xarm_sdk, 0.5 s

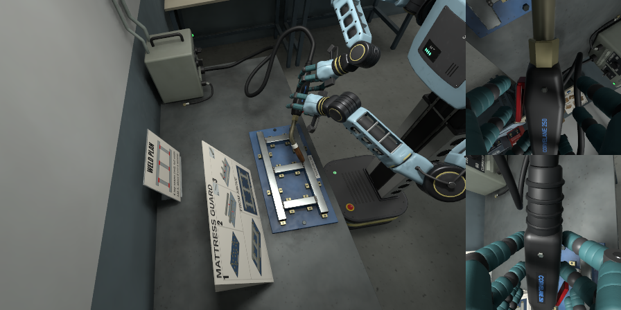R 474 -133 1062, 53 -45 -72, -81 0 -59, 29, tips 18 -21 131, 19 24 130, -19 22 130, -19 -23 130. L 508 -68 1019, 26 -74 -62, 85 -13 51, 66, tips 19 41 131, 19 -41 131, -19 -43 131, -19 41 131. Base. Camera 784 523 1668, 0 -54 -84, -99 14 -9
right.set_servo_cartesian([474.3, -133.0, 1062.4, -140.7, -21.5, -106.5])
right.set_gripper_position(222)
right.move_thumb(18.3, -21.3, 130.9)
right.move_index(18.6, 24.0, 130.5)
right.move_middle(-18.6, 21.8, 129.9)
right.move_ring(-18.6, -23.3, 130.3)
left.set_servo_cartesian([507.5, -68.0, 1018.5, 140.6, 36.4, 55.5])
left.set_gripper_position(500)
left.move_thumb(18.6, 41.0, 131.1)
left.move_index(18.6, -40.9, 130.7)
left.move_middle(-18.6, -42.9, 131.1)
left.move_ring(-18.6, 40.6, 130.7)
base.move(0.0, 0.0, 0.0)

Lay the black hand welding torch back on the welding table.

right.set_servo_cartesian([473.1, -137.4, 1066.3, -138.7, -23.1, -105.9])
right.set_gripper_position(108)
right.move_thumb(17.8, 7.9, 116.0)
right.move_index(20.6, -22.7, 99.7)
right.move_middle(-17.6, -19.2, 108.9)
right.move_ring(-17.6, 23.7, 93.4)
left.set_servo_cartesian([506.5, -73.0, 1019.1, 140.1, 36.7, 55.3])
left.set_gripper_position(502)
left.move_thumb(18.6, 41.1, 131.1)
left.move_index(18.6, -41.3, 130.7)
left.move_middle(-18.6, -41.3, 131.3)
left.move_ring(-18.6, 41.9, 130.5)
base.move(-0.2, 0.1, 0.0)
